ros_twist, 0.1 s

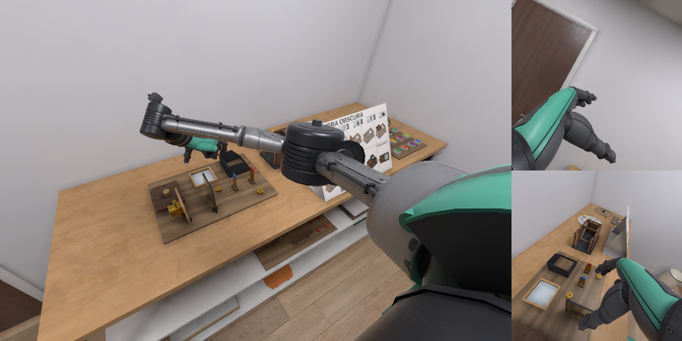R 621 -171 259, 33 -1 -94, -1 -100 1, 94, tips 15 -9 124, 24 98 126, 6 102 125, -10 40 66, -21 39 59. L 381 459 682, 69 -71 -15, -69 -58 -44, 96, tips 15 12 123, 21 -106 124, 4 -106 125, -13 -107 122, -28 -104 102. Base. Head -30 41. Camera 76 -42 666, 65 -37 -66, -50 -87 0

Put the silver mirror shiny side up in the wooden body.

right_twist: {linear: {x: -0.001, y: -0.004, z: -0.155}, angular: {x: 0.00, y: 0.00, z: 0.00}}
right_gripper: {position: 0.072}
right_thumb: {thumb_x: 0.000, thumb_y: 0.029, thumb_z: 0.000}
right_index: {index_x: 0.000, index_y: -0.024, index_z: 0.001}
right_middle: {middle_x: 0.000, middle_y: -0.032, middle_z: 0.000}
right_ring: {ring_x: 0.000, ring_y: 0.000, ring_z: 0.000}
right_little: {little_x: 0.000, little_y: 0.000, little_z: 0.000}
left_twist: {linear: {x: 0.000, y: 0.000, z: 0.000}, angular: {x: 0.00, y: 0.00, z: 0.00}}
left_gripper: {position: 0.096}
left_thumb: {thumb_x: 0.000, thumb_y: 0.000, thumb_z: 0.000}
left_index: {index_x: 0.000, index_y: 0.000, index_z: 0.000}
left_middle: {middle_x: 0.000, middle_y: 0.000, middle_z: 0.000}
left_ring: {ring_x: 0.000, ring_y: 0.000, ring_z: 0.000}
left_little: {little_x: 0.000, little_y: 0.000, little_z: 0.000}
cmd_vel: {linear: {x: 0.000, y: 0.000}, angular: {z: 0.00}}
head: {pan: 0.00, tilt: 0.00}
